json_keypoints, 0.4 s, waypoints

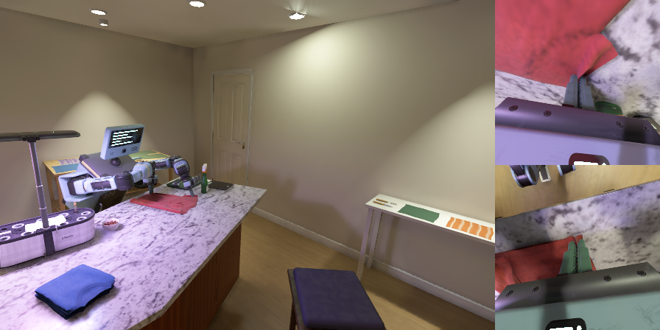R 340 124 15, 1 0 -100, 0 100 0, 4. L 651 205 19, 30 18 -94, -52 86 0, 3. Base. Camera 1607 -1334 727, -32 92 -25, 94 34 5
{"right": {"points": [338.8, 124.4, 134.9, 339.7, 112.4, 14.9, 339.8, 136.2, 14.9]}, "left": {"points": [615.4, 183.8, 131.4, 645.1, 214.6, 18.7, 656.9, 195.0, 18.8]}, "base": [0.0, 0.0, 0.000]}

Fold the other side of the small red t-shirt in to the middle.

{"right": {"points": [339.9, 114.0, 147.7, 340.2, 105.0, 27.5, 340.3, 128.0, 28.0]}, "left": {"points": [615.1, 163.4, 162.5, 647.0, 193.3, 50.3, 656.1, 175.4, 49.9]}, "base": [-0.1, -0.1, 0.000]}
